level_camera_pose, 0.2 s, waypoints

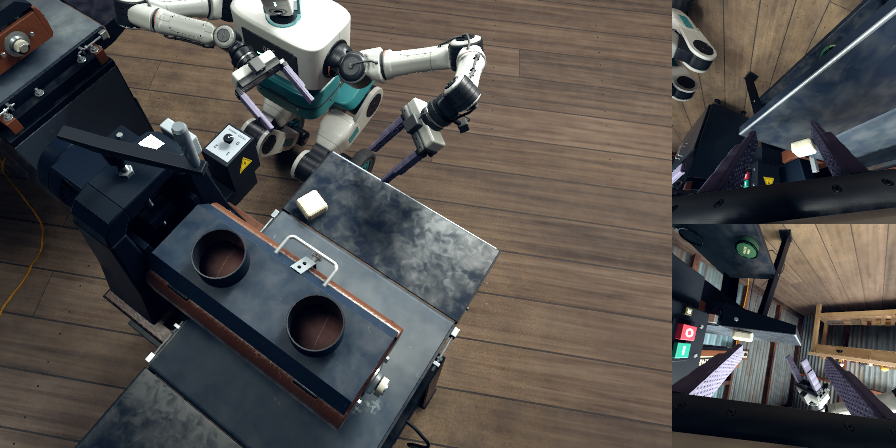R -120 1028 841, 64 31 -70, 74 0 68, 128. L 115 1013 674, -61 77 -17, 26 0 -96, 84. Camera 1914, 0 90 45, 100 0 0
R470757460564531430574500568128 L529753419439577483526500404084

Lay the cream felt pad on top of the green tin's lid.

L517752412438575479532500405084
